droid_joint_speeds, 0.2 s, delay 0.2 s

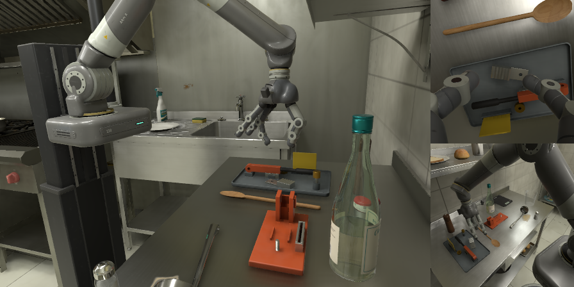R joints -19 37 11 92 -34 65 -153, 599 235 172, 3 -12 -99, -99 11 -4, 56, tips 0 -42 176, 30 124 157, 0 37 178, -30 124 157. Torso joints 883. Camera 902 -577 389, -53 81 -25, 84 53 -5

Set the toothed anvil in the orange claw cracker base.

[-0.12, 0.40, 0.01, -0.23, -0.15, -0.11, -0.07, 0.62, 0.000, 0.000, 0.000, 0.000, 0.000, 0.000, 0.000, 0.000, 0.000, 0.000, 0.000, 0.000, 0.000]
